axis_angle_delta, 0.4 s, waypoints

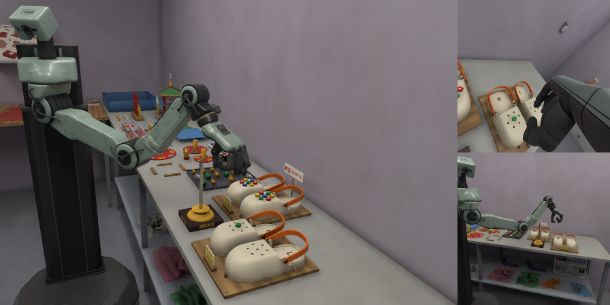R 662 503 250, 1 1 -100, 86 51 1, 13, tips 22 34 128, 24 79 130, 8 52 89, -13 48 79. Base. Camera 1582 91 667, -86 38 -33, 39 92 4

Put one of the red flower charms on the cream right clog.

position: -0.7 -0.3 1.4; rotation: -0.19 0.17 -0.97 2.7; gripper: 1.2; thumb: -0.1 0.0 0.0; index: 0.0 0.0 0.0; middle: 0.0 0.0 0.0; ring: 0.0 0.0 0.0
base: 0.0 0.0 0.0
